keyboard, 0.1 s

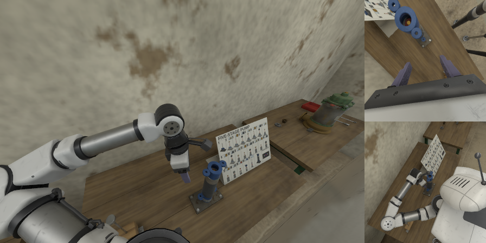R 15 399 241, 21 98 1, 1 0 -100, 72. Base. Camera 735, 0 61 79, 100 0 0

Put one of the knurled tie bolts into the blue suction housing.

> a22 s9 e2 l1 x29
